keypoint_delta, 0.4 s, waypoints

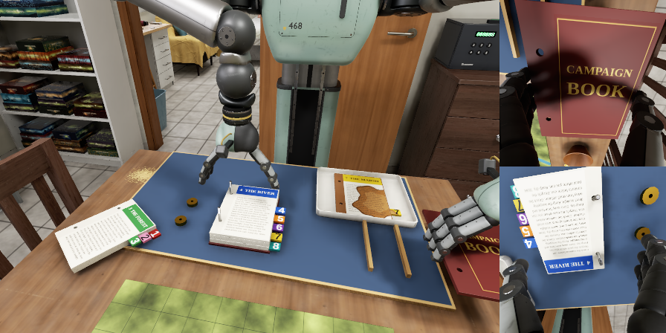R -28 394 561, -1 100 -3, -97 0 25, 126, tips 0 -85 139, 23 82 142, 0 81 142, -23 81 142. L 382 386 337, -4 100 1, 98 4 -21, 126, tips 0 79 144, 23 -72 146, 0 -71 146, -23 -72 146. Base. Camera 506, 0 54 84, 100 1 0

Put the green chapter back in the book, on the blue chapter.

R346498458482501464516499544t500496497i500505496m500506496r500506496 L498499500492500501509501498t500480507i500509503m500511503r500510503 B500500500
